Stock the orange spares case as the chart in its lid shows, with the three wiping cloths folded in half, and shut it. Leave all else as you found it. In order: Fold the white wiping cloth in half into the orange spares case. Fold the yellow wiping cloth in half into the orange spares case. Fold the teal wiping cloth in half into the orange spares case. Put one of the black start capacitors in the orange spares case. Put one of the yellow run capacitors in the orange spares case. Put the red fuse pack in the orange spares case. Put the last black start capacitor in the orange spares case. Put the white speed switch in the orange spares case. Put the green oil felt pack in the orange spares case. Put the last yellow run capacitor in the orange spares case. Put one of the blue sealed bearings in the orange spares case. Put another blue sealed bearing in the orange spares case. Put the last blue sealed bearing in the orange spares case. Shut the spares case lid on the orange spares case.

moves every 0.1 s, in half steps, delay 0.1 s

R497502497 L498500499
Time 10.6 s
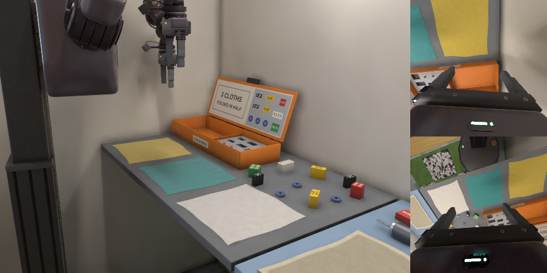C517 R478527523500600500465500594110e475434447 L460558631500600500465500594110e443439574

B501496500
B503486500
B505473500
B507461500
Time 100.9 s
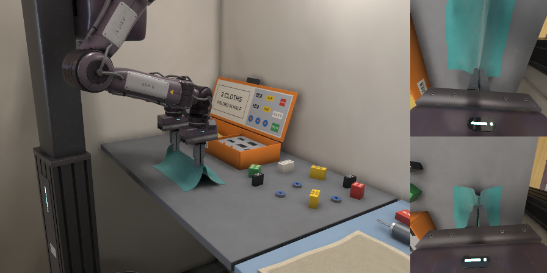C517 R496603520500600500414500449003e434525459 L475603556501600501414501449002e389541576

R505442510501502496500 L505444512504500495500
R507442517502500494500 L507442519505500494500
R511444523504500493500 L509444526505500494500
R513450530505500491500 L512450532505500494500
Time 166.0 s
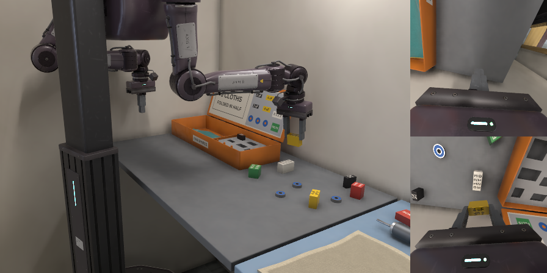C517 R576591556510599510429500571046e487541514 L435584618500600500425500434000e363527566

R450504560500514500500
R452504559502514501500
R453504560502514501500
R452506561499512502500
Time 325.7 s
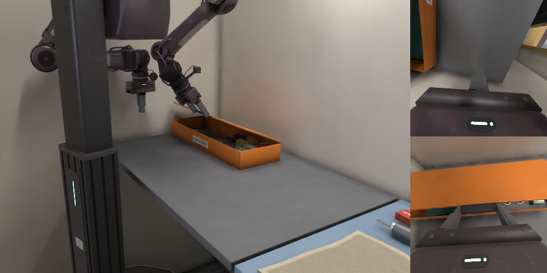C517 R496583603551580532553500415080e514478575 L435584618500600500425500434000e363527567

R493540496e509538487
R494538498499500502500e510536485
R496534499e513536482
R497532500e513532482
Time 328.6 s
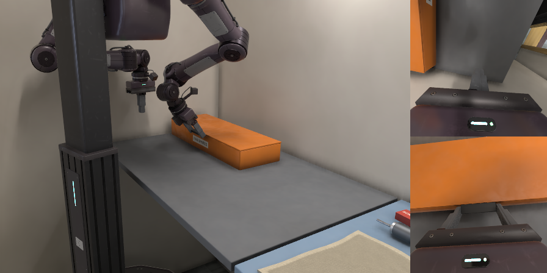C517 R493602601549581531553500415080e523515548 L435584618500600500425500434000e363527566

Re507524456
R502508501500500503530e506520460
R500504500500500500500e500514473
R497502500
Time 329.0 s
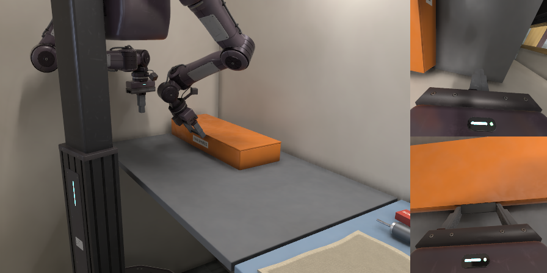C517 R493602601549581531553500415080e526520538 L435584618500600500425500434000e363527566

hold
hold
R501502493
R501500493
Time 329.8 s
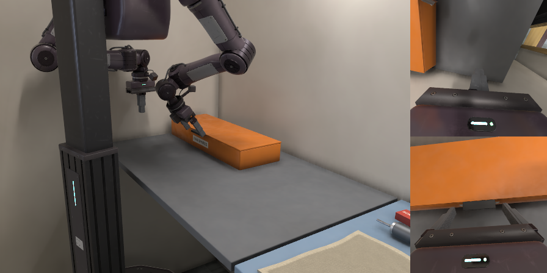C517 R490598600549581531553500415110e525523533 L435584618500600500425500434000e363527567

R498444442498510506500
R517450422498512506500e472532386
R527460415498512506500
R528470416498512506500
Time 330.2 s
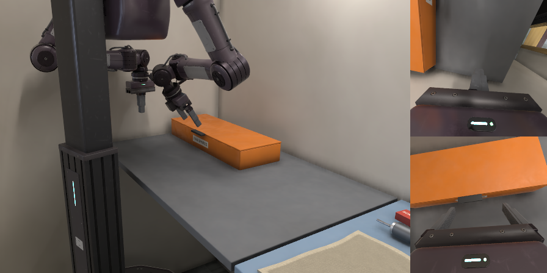C517 R489584586547585525546501411110e519533505 L435584618500600500425500434000e363527567

R526478419498512506500
R526482419498512506500
R528486416496512507500
R531490413496512507500
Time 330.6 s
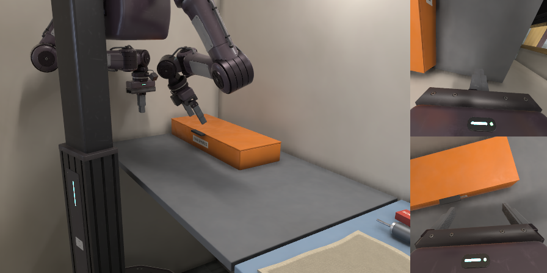C517 R496578568544588519537501407110e519528484 L435584618500600500425500434000e363527566

R531494419498510506500
R529500427499510504500e497464434
R524504442497508503500
R516506458497504503500
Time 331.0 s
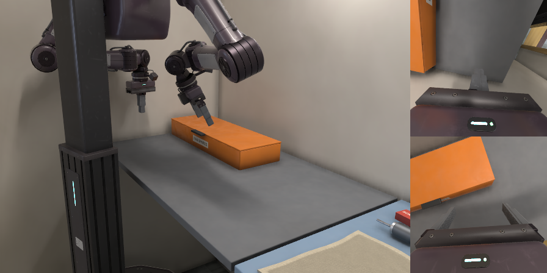C517 R502576552541590514530501405110e523520472 L435584618500600500425500434000e363527566

R505506476
R501508490
R498508496
hold
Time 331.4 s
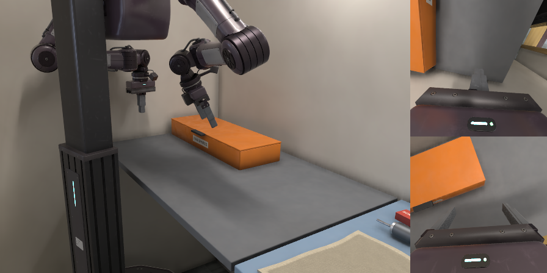C517 R504576547540591512529500404110e524515468 L435584618500600500425500434000e363527566

L500502497500500500540
L501502496500500500540
L501502496500500500540
L500500497500500500540
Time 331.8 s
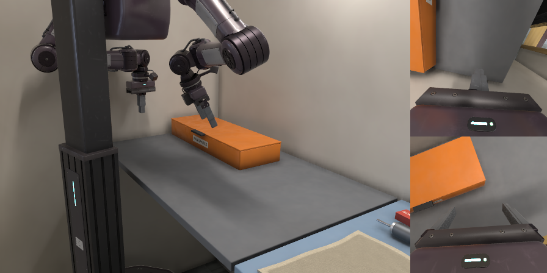C517 R504576547540591512529500404110e524515468 L435584618500600500425500434003e363527566

L500500497500500500540
L500502497500500500540
L500502497500500500540
L500502497502500501540
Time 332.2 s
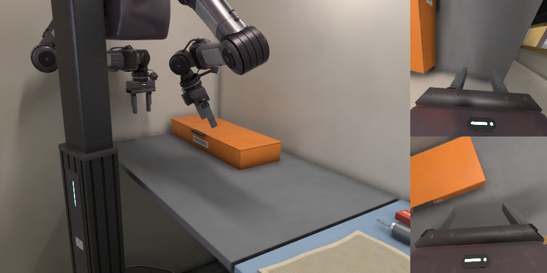C517 R504576547540591512529500404110e524515468 L435584618500600500425500434061e364527566

L500502497502500501535
hold
hold
hold
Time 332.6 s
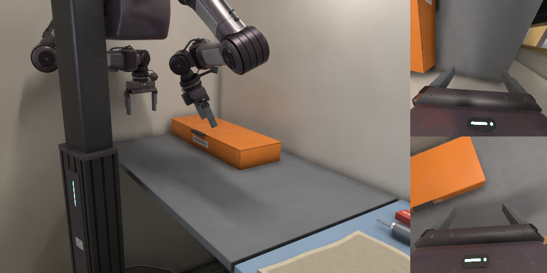C517 R504576547540591512529500404110e524515468 L435584618500600500425500434110e363527567

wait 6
L502500494
L501500493
hold
hold
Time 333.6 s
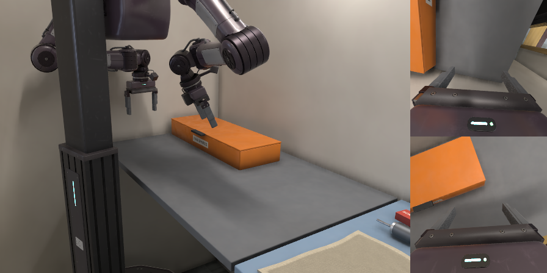C517 R504576547540591512529500404110e524515468 L435584618500600500425500434110e363527567

hold
hold
hold
hold
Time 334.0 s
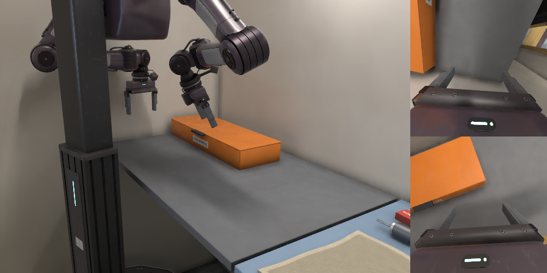C517 R504576547540591512529500404110e524515468 L435584618500600500425500434110e363527567

hold
hold
hold
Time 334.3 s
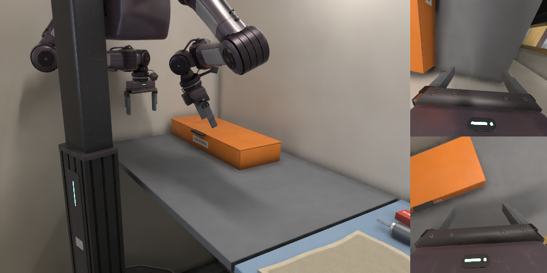C517 R504576547540591512529500404110e524515468 L435584618500600500425500434110e363527567

hold
hold
hold
hold
hold
hold
hold
hold
hold
R498506496
done
